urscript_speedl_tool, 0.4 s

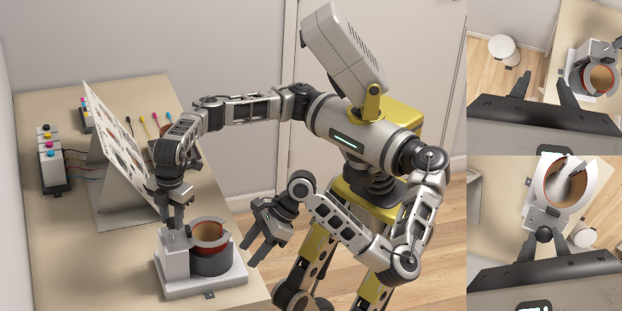R -145 1165 1389, 0 100 1, 82 0 -57, 32. L 44 1150 1256, -55 82 -17, -29 0 96, 52. Base. Camera 1355, 0 57 82, 100 -1 0

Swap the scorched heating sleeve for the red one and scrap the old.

speedl(in_tool([-0.002, 0.002, 0.024, 0.00, 0.00, -0.02]), a=5) # right
rq_move(255) # right
speedl(in_tool([0.000, 0.000, 0.000, 0.00, 0.00, 0.00]), a=5) # left
rq_move(134) # left
set_base([0.000, 0.000, 0.000])
